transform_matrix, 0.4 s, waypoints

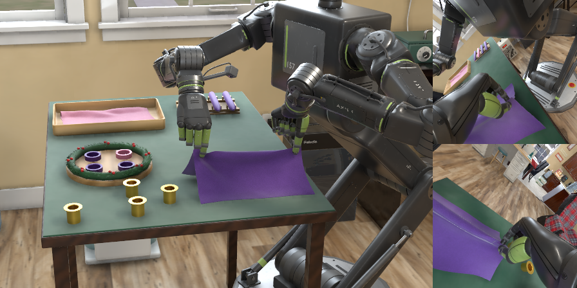R 455 83 94, 0 -1 -100, 37 93 -1, 0, tips 16 37 123, 17 52 123, 7 45 62, -10 42 56, -22 42 51. L 243 164 93, 1 -1 -100, 38 92 0, 0, tips 16 -37 124, 17 -51 124, 7 -45 63, -10 -43 56, -22 -42 51. Base. Camera 1216 1365 720, -49 -79 -38, -85 53 1
right matrix: -0.928 0.374 0.003 0.455 0.374 0.928 -0.008 0.083 -0.006 -0.006 -1.000 0.094; gripper: 0.000; thumb: 0.016 0.037 0.123; index: 0.017 0.052 0.123; middle: 0.007 0.045 0.062; ring: -0.010 0.042 0.056; little: -0.022 0.042 0.051
left matrix: -0.923 0.385 0.006 0.243 0.385 0.923 -0.006 0.164 -0.008 -0.003 -1.000 0.093; gripper: 0.000; thumb: 0.016 -0.037 0.124; index: 0.017 -0.051 0.124; middle: 0.007 -0.045 0.063; ring: -0.010 -0.043 0.056; little: -0.022 -0.042 0.051
base: 0.000 0.000 0.000

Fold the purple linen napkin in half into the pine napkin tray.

right matrix: -0.927 0.374 0.000 0.454 0.374 0.927 0.003 0.083 0.001 0.003 -1.000 0.175; thumb: 0.017 0.046 0.120; index: 0.018 0.046 0.121
left matrix: -0.926 0.377 0.007 0.244 0.377 0.926 -0.005 0.164 -0.009 -0.002 -1.000 0.172; thumb: 0.016 -0.048 0.120; index: 0.018 -0.043 0.121; little: -0.021 -0.041 0.052
